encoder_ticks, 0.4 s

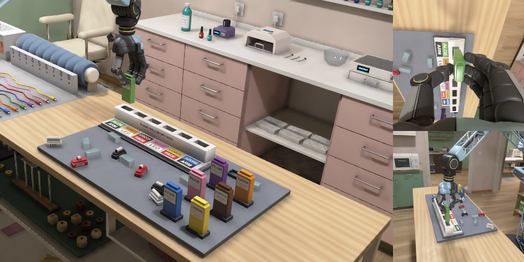R joints -30 54 11 75 -13 49 22, 735 485 1050, 5 2 -100, 92 38 5, 19, tips 0 -21 175, 30 20 178, 0 21 178, -30 20 178. Torso joints 679. Camera 172 -1129 1692, 43 79 -44, 89 -44 8
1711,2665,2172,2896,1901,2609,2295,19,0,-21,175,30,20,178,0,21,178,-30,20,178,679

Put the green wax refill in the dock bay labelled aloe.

1712,2668,2173,2899,1902,2602,2294,4,0,-8,171,30,14,176,0,12,175,-30,14,176,679
